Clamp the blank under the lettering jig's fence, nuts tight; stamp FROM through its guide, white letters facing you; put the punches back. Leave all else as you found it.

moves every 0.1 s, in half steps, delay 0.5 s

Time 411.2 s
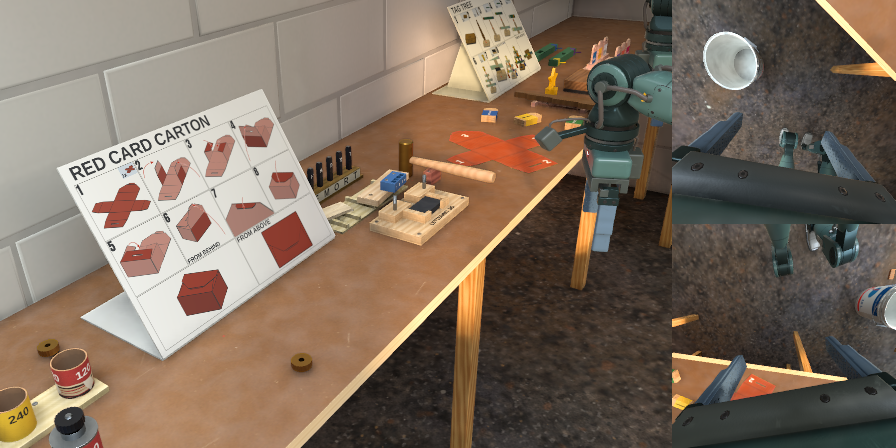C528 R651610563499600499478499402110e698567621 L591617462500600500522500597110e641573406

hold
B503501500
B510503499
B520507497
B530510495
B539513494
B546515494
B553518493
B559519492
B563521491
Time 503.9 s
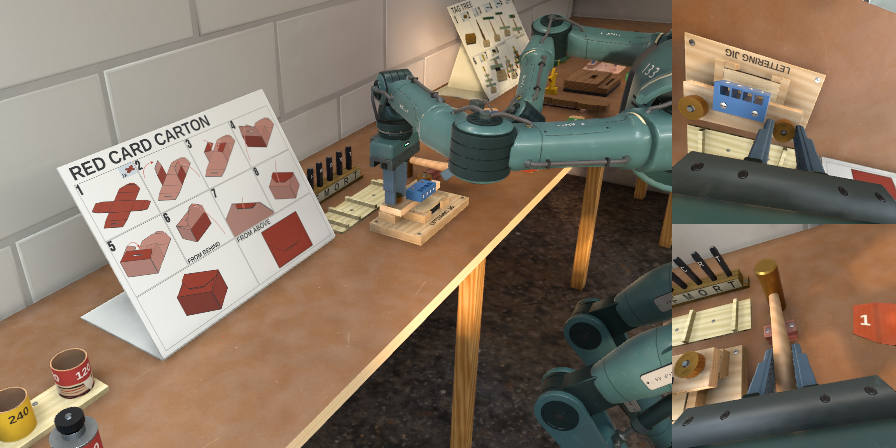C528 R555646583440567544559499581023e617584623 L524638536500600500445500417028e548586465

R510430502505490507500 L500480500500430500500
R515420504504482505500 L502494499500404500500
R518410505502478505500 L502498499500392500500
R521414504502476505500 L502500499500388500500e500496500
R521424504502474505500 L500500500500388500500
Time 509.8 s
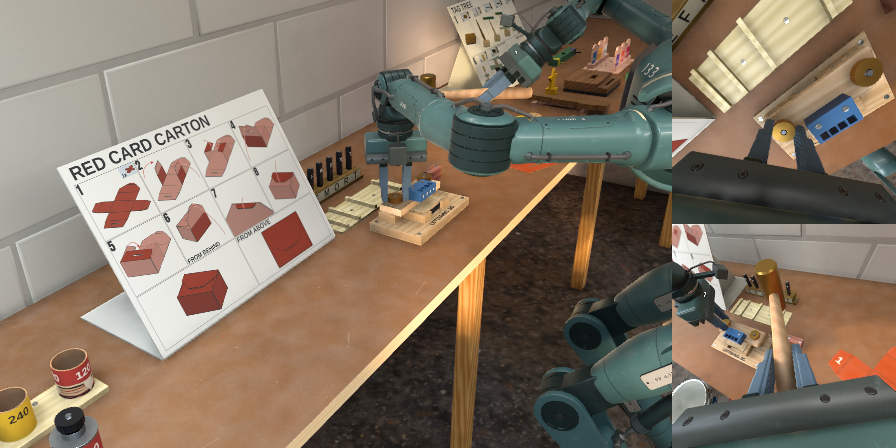C528 R570605583426567503503500600023e649564645 L524639537500600501600500494029e549583465

L497500497498612501500e501496502
L497500497498612501500
L497500497498612501500
L497500497500606500500
L497500497500566500500
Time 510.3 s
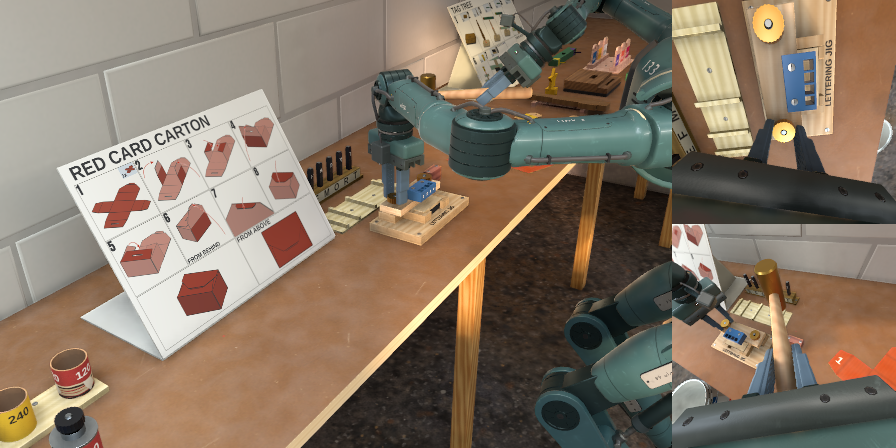C528 R570605582426567503503500600023e649563645 L524639537500600501547501412029e548585464

L497500497501524502500
L497500497501504502500
hold
hold
L497498499500488500510
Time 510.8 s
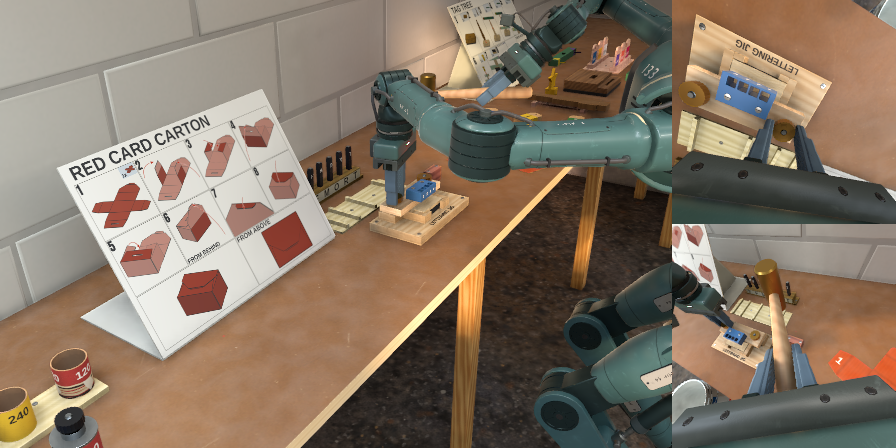C528 R570605582426567503503499600023e650564645 L524639536501600501451501413029e548585465

L497496499500478500506
L497484499501468502500e500486500
L500474500501458502500e501480497
L502480499500430500500e501486497
L501494497500404500500e500498500
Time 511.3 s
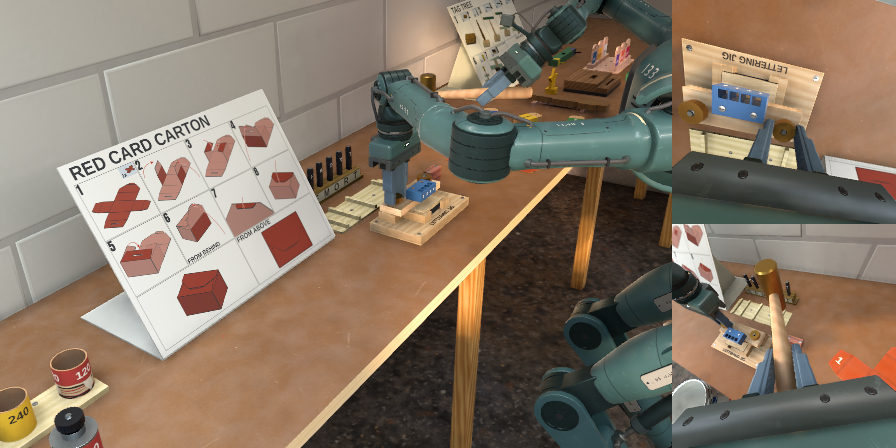C528 R570605582426567503503500600023e650564645 L524639536500600501441501419029e548586464

L500498500500390500500
L500498500500388500500
L500498500500386500500e500492504
L500500500500386500500
L503500501500386500500
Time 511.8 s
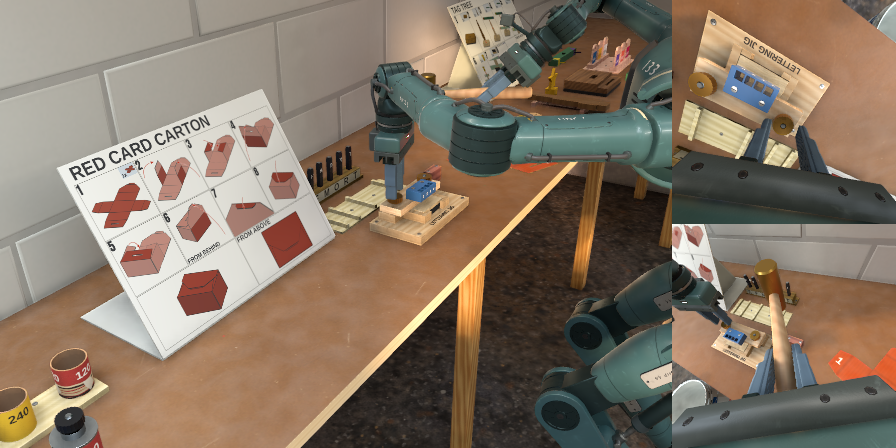C528 R570605582426567503503500600023e649563645 L524635536500600501473501404035e549583464

L502500499500388500500
L500500500500388500500e500494500
L500498500500386500500
R502494499 L502498499500386500500
L502502499500388500500e501494502
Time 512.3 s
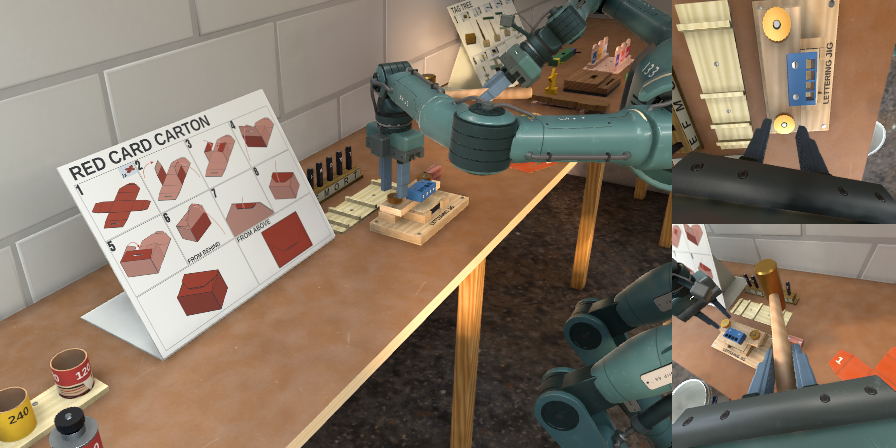C528 R570605582426567503503500600023e649564645 L524635536500600501568501427035e549582464

L500500500500386500500
L500498500500386500500
L502498499500386500500
L502500499500388500500e500496500
L500500500500388500500
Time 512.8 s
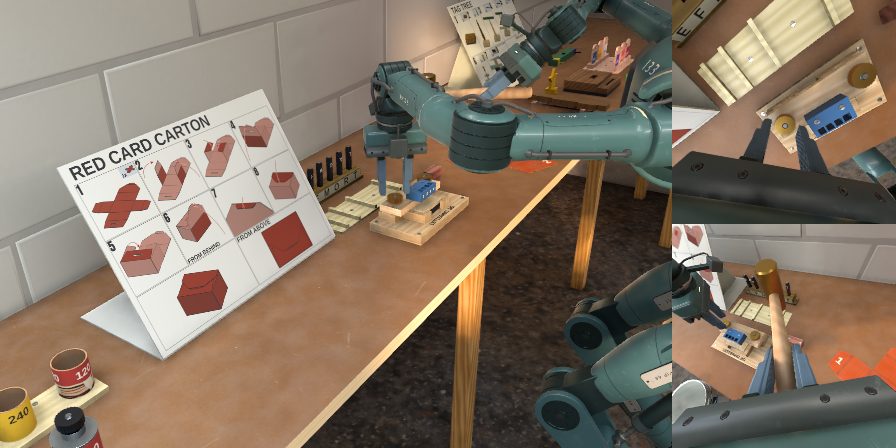C528 R570605582426567503503500600023e649563645 L524635536500600500598500521035e549582465

L500498500500388500500e502490499
L502500499500386500500
L500498500501386502500
L502498499501388502500
L500500500500388500500e501494497
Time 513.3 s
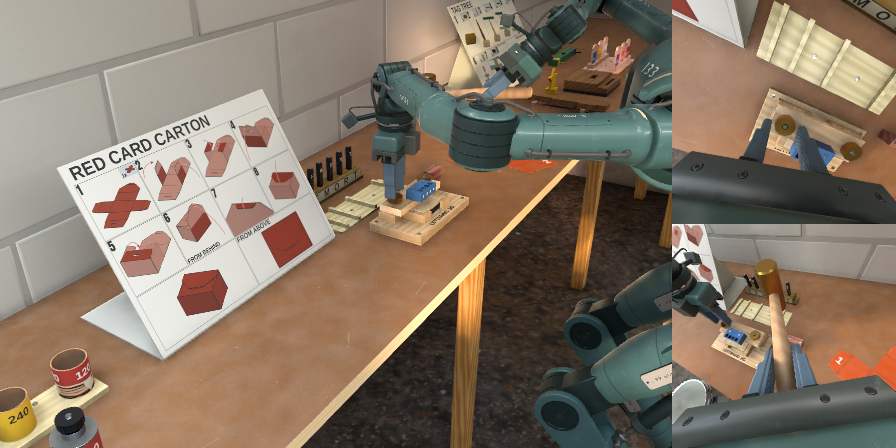C528 R570605582426567503503500600023e649564645 L524635536500600500532500595035e549581465

L500500500500386500500
L500502500500390500500
L502514499500416500500e501500497
L502524499500446500500
L500518500501474502500
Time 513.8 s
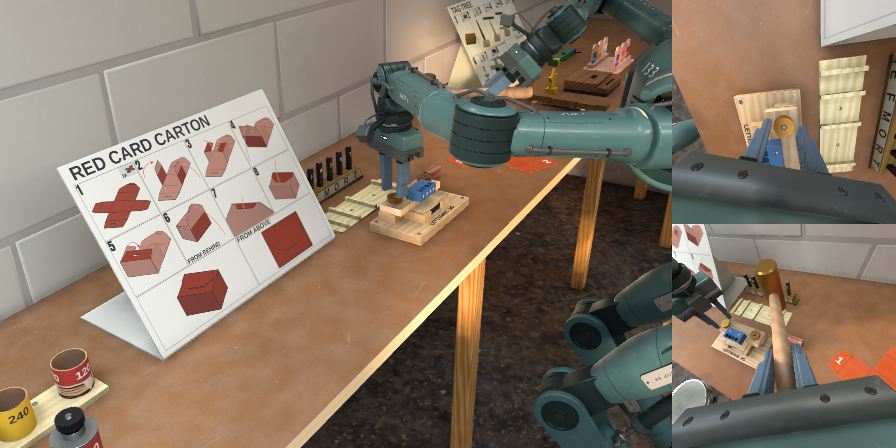C528 R570605582426567503503500600023e650564645 L524635536500600500436500577035e549580465

hold
hold
hold
L502500499500546500490
L502500499500592500500
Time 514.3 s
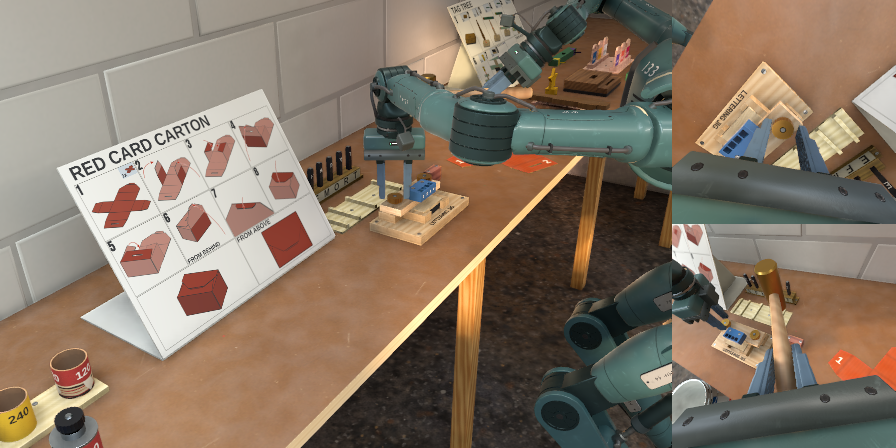C528 R570605582426567503503500600023e649564645 L524638536500600500400500505035e549579465

L500500500500612500500e500502500
L500498500500612500500
L502498499500612500500
L502498499500612500500
L502498499500612500500e500500500
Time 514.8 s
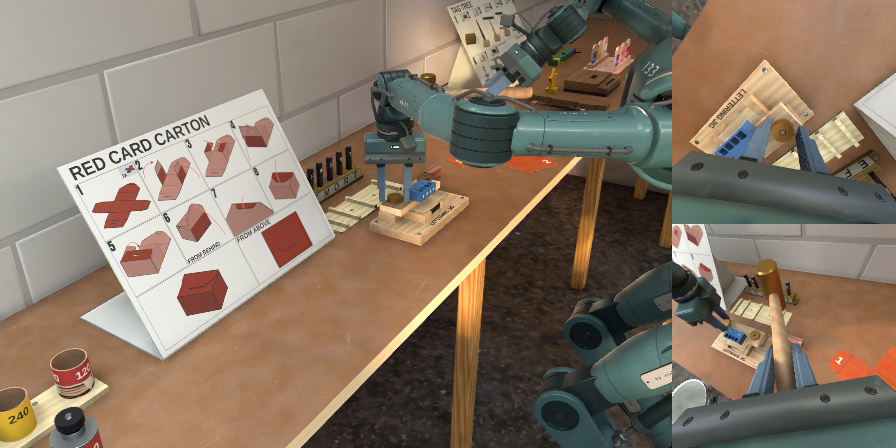C528 R570605582426567503503500600023e649564645 L524639536500600500401500513035e549580465

L502498499500612500500
L502498499500612500500
L501498497500612500500e499502503
L503498497500614500500
L503498497500614500500
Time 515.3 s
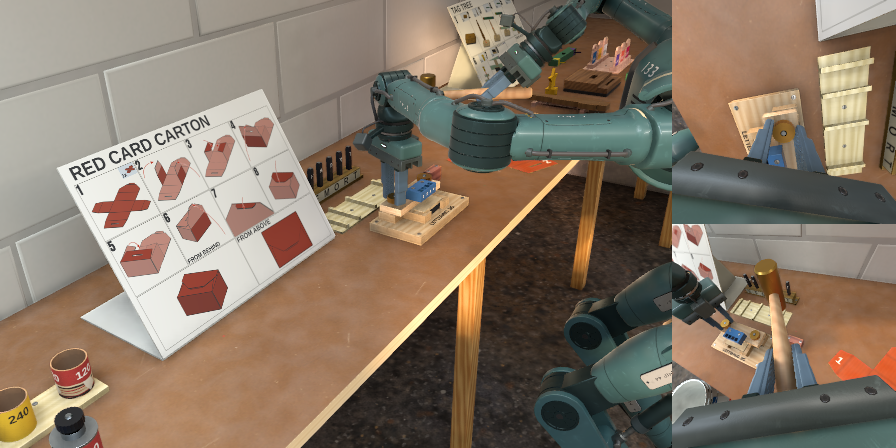C528 R569605582426567503503500600023e649564645 L524639536500600500459500591029e549582465

L502498495500612500500e500500496
L500498496500612500500
L500498496498612501500
L499498494498612501500
L499498494498612501500e501498497
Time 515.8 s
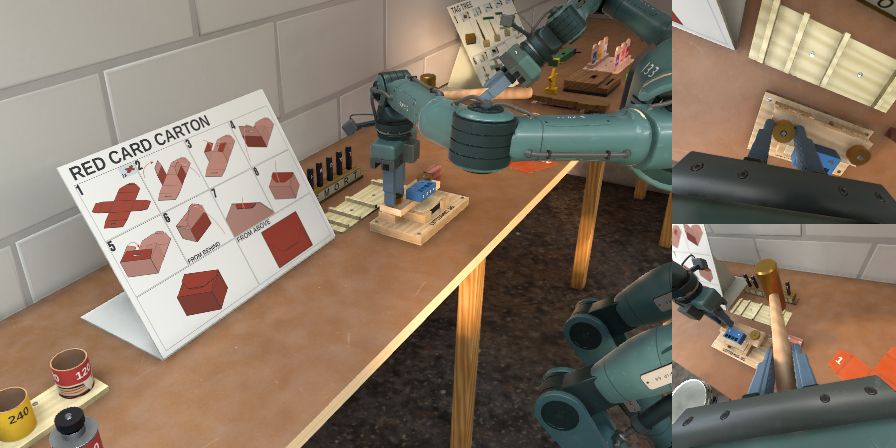C528 R570605582426567503503500600023e650564645 L524639537500600501556500583029e549582465

L499498494498612501500
L498498495498612501500
L498498495500612500500
L498498495500612500500e500498500
L496498495501612502500
